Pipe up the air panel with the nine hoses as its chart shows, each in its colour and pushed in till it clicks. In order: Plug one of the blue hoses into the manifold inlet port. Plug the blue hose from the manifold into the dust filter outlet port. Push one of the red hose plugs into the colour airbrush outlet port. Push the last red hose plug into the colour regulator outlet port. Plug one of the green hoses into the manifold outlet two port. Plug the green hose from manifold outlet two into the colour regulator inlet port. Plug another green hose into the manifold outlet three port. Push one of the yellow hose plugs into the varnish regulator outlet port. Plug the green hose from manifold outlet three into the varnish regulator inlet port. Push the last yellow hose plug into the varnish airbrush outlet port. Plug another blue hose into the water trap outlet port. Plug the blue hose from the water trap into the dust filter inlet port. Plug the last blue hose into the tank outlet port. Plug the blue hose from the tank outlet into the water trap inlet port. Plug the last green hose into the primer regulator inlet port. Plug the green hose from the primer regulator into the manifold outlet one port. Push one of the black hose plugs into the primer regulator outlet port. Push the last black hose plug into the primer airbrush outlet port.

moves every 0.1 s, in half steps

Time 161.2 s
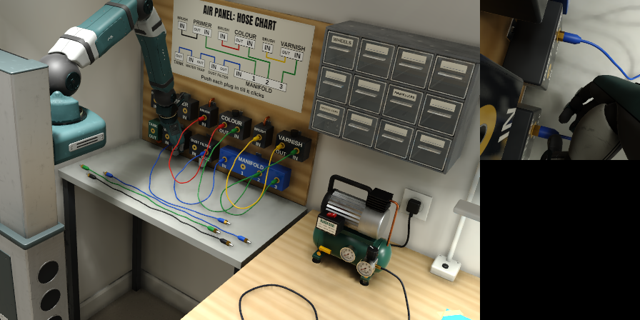C526 R455704692482567572548570447011t518529606i518566608m506543574e429572634

R471468418501492496500
R479466404501480490500
R496462396498468483500
R509462393497462479500
R517466395496460474500
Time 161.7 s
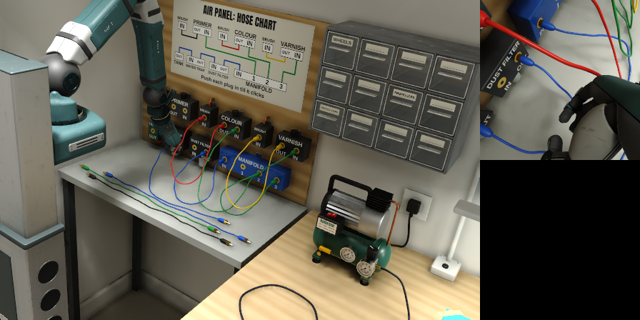C526 R453694664475571566569561462011t517529606i518566608m506543575e430557622

R529474402493458471500
R541484413489458468500
R548494426488458468500
R551502437486458467500
R556506444484460467500
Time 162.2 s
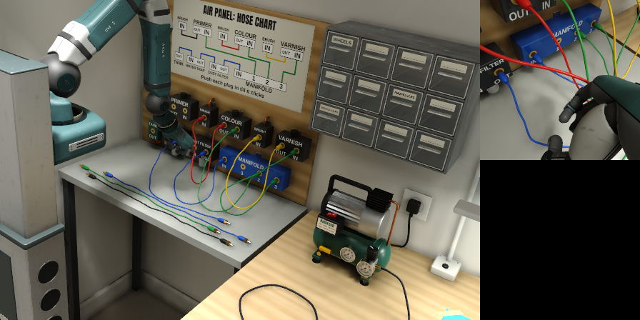C526 R463692644474583549592536487011t517529606i518566608m506543575e439552610

R557508446481460468500
R557508448479460468500
R555508448477462467500
R552508449477462469500
R552508451474462471500
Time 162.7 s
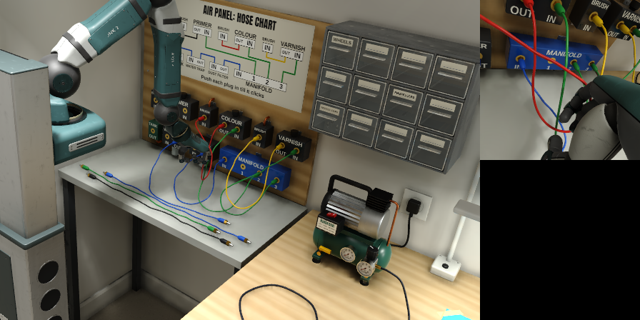C526 R478694630487596524598508519011t517529606i518566608m506543575e448555602

R552510451473464470500
R550512451473464470500
R547514452470464472500
R545518452468464471500
R544524449468466471500
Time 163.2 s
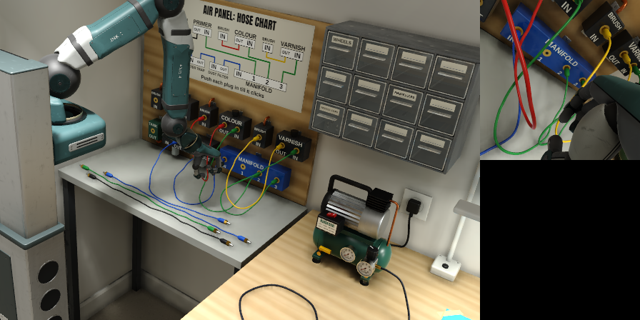C526 R494699615514599493583492555011t517529606i518566608m506543575e455560596

R541530446466468473500
R540536442464468472500
R536544441463470474500
R533552444465474477500
R527558451468478479500
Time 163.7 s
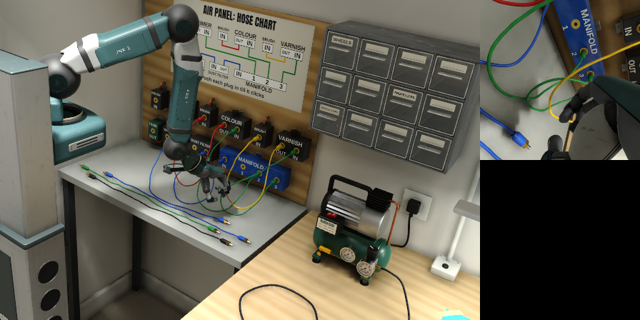C526 R503709600539587471565496576011t517529606i518566608m506543575e466574591

R517558467481486487500
R508552485491494494500
R503530495
hold
R498500500
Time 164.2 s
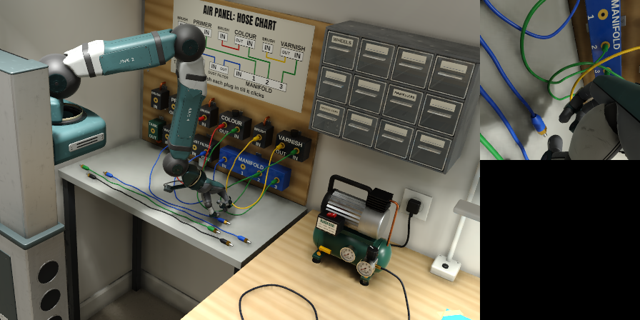C526 R506719596547581466560500580011t517529606i518566608m506543575e471586590

hold
hold
hold
R505520503498498500500
R513540507499496498500
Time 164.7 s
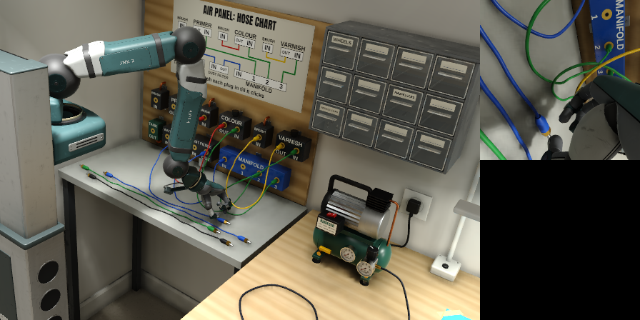C526 R507722596547581466559500581011t517529606i518566608m506543575e471587590

R511542505499498498500
R503532503
R500516502
hold
hold
